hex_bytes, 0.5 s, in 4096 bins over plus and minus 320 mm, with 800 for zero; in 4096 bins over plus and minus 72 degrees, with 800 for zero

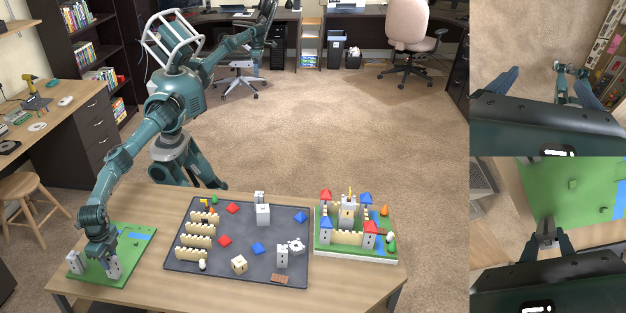R -460 907 742, 0 100 1, 25 -1 97, 35. L 90 691 1805, 0 100 0, -23 0 -97, 110. Base. Camera 1006, -3 57 82, 100 5 0

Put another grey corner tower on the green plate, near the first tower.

8037FF84D8047FF806C8A800800800800800800000800800800
